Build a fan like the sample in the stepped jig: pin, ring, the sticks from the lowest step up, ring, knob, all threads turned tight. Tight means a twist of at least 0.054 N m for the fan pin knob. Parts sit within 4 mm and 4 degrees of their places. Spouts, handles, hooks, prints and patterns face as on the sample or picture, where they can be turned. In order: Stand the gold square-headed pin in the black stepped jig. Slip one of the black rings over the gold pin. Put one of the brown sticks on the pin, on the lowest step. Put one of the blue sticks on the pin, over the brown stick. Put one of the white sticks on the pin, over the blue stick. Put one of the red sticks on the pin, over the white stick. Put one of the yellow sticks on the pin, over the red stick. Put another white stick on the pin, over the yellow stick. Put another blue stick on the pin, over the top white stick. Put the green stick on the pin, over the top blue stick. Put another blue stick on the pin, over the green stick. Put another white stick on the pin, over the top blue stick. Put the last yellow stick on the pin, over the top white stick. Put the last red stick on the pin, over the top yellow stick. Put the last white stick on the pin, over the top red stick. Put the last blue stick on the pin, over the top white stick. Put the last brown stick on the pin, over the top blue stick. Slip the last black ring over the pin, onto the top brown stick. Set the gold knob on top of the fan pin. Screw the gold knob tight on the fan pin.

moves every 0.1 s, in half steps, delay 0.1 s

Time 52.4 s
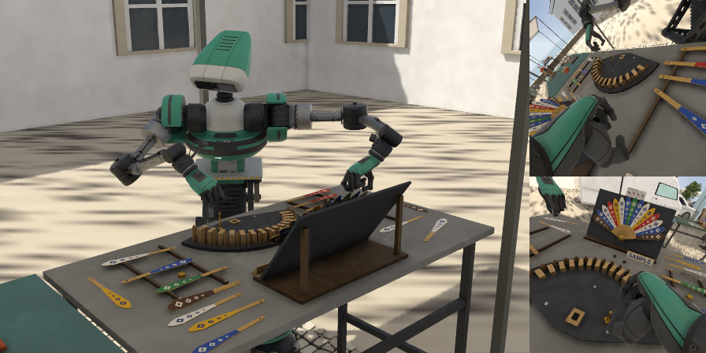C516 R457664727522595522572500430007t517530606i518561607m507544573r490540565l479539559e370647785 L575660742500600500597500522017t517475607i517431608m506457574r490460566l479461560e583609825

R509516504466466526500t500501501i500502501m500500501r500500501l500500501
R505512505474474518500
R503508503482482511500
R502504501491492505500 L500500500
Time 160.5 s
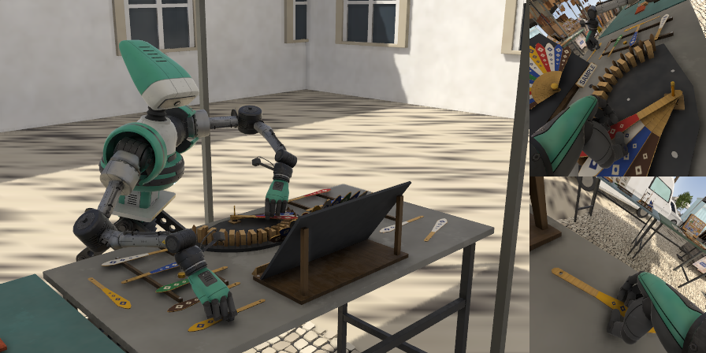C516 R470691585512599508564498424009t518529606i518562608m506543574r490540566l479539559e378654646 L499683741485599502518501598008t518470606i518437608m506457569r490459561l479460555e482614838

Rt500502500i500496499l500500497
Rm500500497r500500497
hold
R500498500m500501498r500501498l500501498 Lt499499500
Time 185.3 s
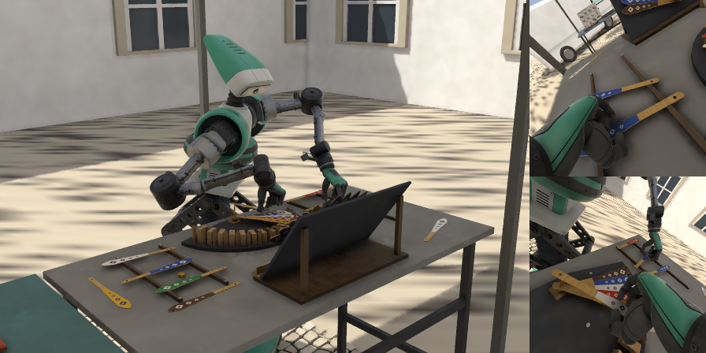C516 R496671730484598511549498587009t518529607i518563609m506544568r490541561l478540555e418649718 L558688796488599488434501575008t518470607i518438608m506456568r490459561l478460555e547606898

R499506502
R501506502
R504504499
R501502498
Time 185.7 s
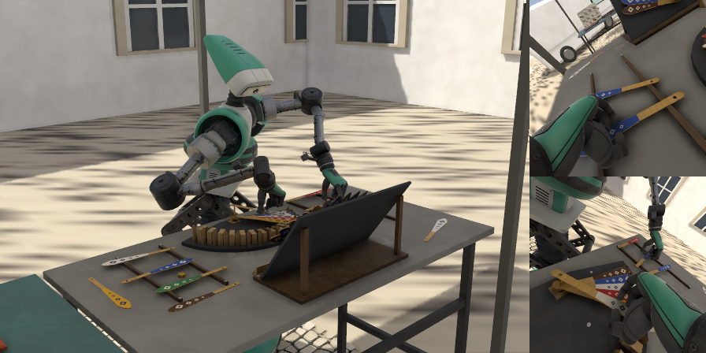C516 R497673731484598511549499587009t518529607i518563609m506544568r490541561l478540555e418649718 L558688796488599488434501575008t518470607i518438608m506456568r490459561l478460555e547606898

R496502499
R497502503
R501502504
hold
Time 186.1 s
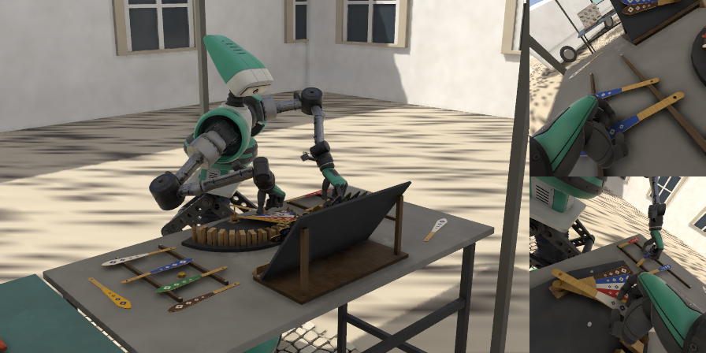C516 R496673731484598511549498587009t518529607i518563609m506544568r490541561l478540555e417649719 L558688796488599488434501575008t518470607i518438608m506456568r490459561l478460555e547606898

R502500499
hold
R499500498
hold
hold
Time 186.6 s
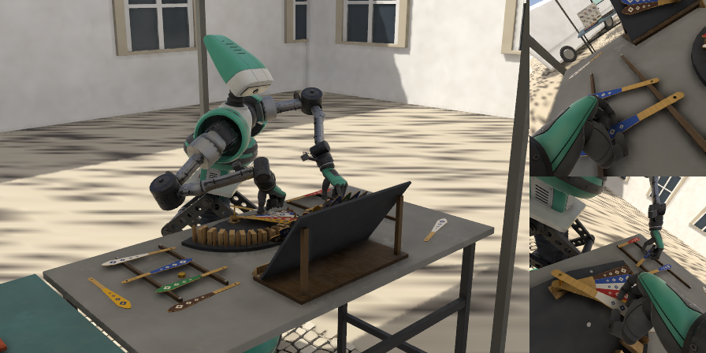C516 R496673731484598511549499587009t518529607i518563609m506544568r490541561l478540555e417649719 L558688796488599488434501575008t518470607i518438608m506456568r490459561l478460555e547606898

hold
R500516500
R500530500
R498538501501500502500e491496505
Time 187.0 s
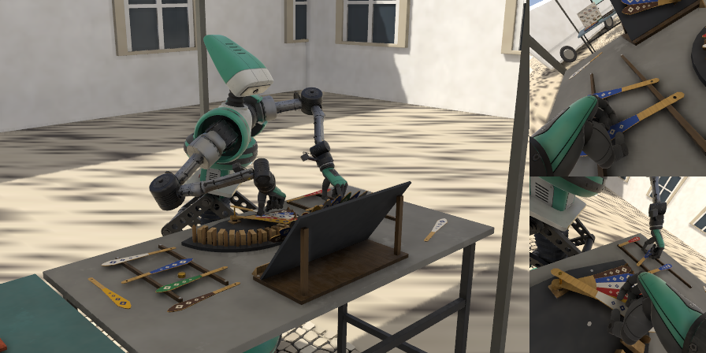C516 R496676731484598511549499587009t518529607i518563609m506544568r490541561l478540555e417650719 L558688796488599488434501575008t518470607i518438608m506456568r490459561l478460555e547606898

R498534501
R499520498
R500506500
R500500500
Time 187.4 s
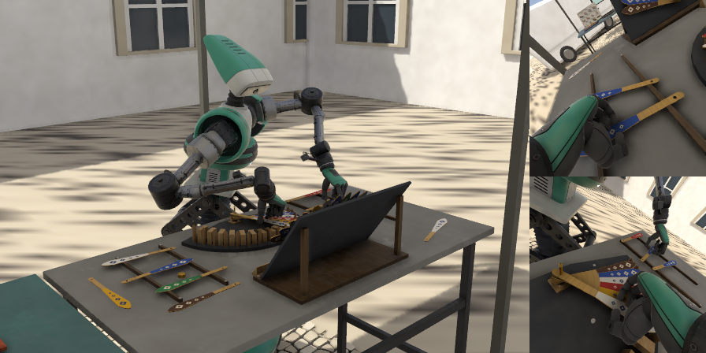C516 R496681731483598511549499587009t518529607i518563609m506544568r490541561l478540555e416649720 L558688796488599488434501575008t518470607i518438608m506456568r490459561l478460555e547606898

hold
Ri500497498 L500498500
R500500500t500501500i500499500 L500480500
R500502500t500499500i500501500 L500454500e493462504
Rt500498500 L498420501500504500500e486442508
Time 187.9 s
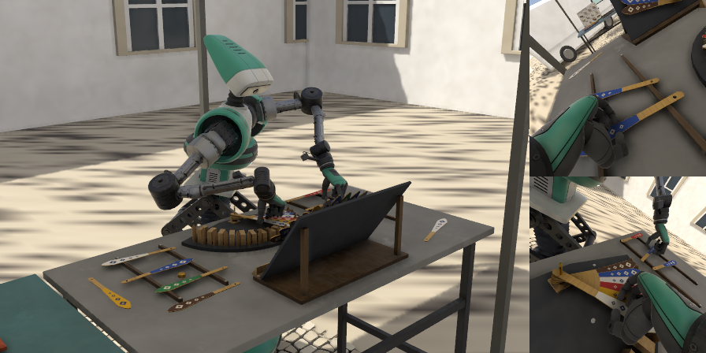C516 R496681730483598511549499587009t518529607i518563609m506544568r490541561l478540555e416649720 L558686796488599488434501575008t518470607i518438608m506456568r490459561l478460555e546602899

R500496500t500497500i500502500e500502500 L496396501501510498500e478430512
R500478500t499494500i499507499m500500502r500500502l500500502e503496495 L492394500506530492500
R504456501500502500500t499497500i499506499m500499504l501499503 L486412502511550487500
R523432500498510499500m500499505r500500502 L484442502512556484500
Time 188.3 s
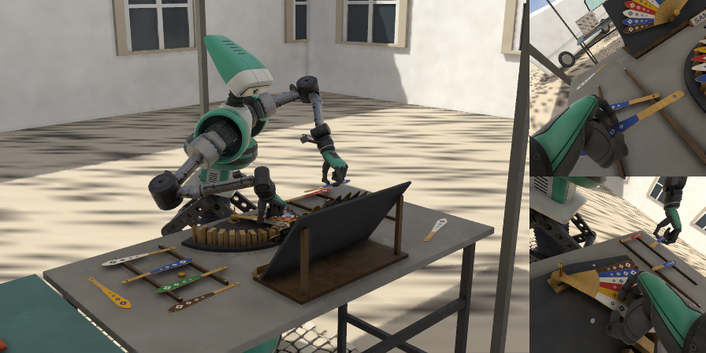C516 R496679730483598511549499587016t517525607i517567608m506544569r490541562l478540556e416649719 L557667796490599492445501584008t518470607i518438608m506456568r490459561l478460555e541589901

R550418501497522497500r500500502l501499503 L486468504510552485500
R583436500496536495500r500500502l500500502 L490484503505540488500
R606464500494546493500r500500502e546468454 L494492502502526493500
R618482501492552494500m500500501e550462453 L496496501501512498500
